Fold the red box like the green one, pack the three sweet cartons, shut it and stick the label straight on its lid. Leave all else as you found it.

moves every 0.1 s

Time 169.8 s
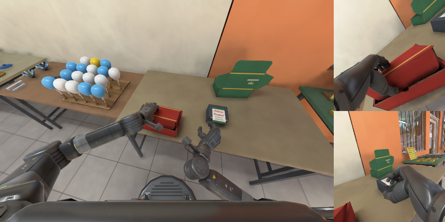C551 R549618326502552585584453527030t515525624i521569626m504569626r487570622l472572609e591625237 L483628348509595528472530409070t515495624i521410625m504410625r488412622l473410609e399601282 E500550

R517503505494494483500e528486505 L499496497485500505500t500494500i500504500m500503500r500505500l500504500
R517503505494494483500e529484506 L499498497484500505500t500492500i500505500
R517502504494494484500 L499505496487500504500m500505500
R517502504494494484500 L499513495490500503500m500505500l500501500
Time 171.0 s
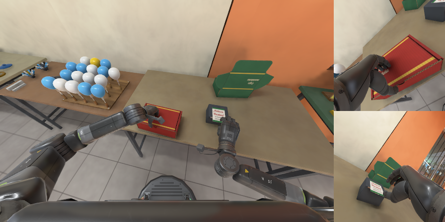C551 R572621331526564572523423560026t515526624i521567625m504568625r488568622l472570609e622601242 L482632344501600504471504404068t515495624i521413626m504411625r488412622l473412609e402598287 E500550

R508502503497497491500i500501500
R505502501499498495500 Lm500503501
R502501500499499498500
hold
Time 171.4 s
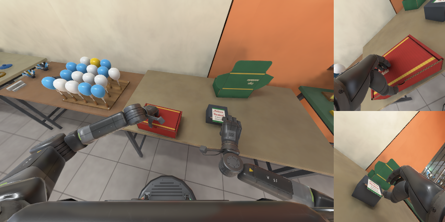C551 R575622332530564571513423563027t515526624i521568625m504568625r488568622l472570609e625597242 L482633344501600504471504404068t515495624i521412626m504411625r488412622l473412609e402598287 E500550

R500501501500500500500
Lm500503500
hold
hold
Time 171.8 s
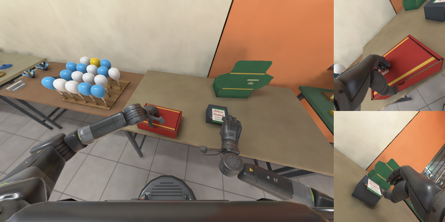C551 R575622332530564571513423563027t515526624i521568625m504568625r488568622l472570609e625597242 L482633344501600504471504404068t515495624i521412626m504412625r488412622l473412609e402598287 E500550

R500516505t500503500i500498500r500499500l500499500
R502531511500501500500t501507498i500496499m500498499r500498500l500498500
R503534516t500502500i500499500m500499500 Lm500504501
R503528517t500504499i500498500m500498500r500498500l500497500
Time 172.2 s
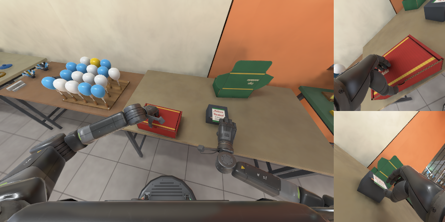C551 R576633337530564571514423563021t515530624i521565625m504567625r488566622l472569609e621602242 L482633344501600504471504404068t515495624i521412626m504412626r488412622l473412609e402598287 E500550

R504519517t500497501i500501501m500501501r500498500
R504510518t500503500i500498500m500499500r500498500l500498500 L499504499499500500500
R503504518t500499501m500498500r500498500e498502511 Lm501503500
R503502516t500502500i500497500m500499500e499501511 L499503500
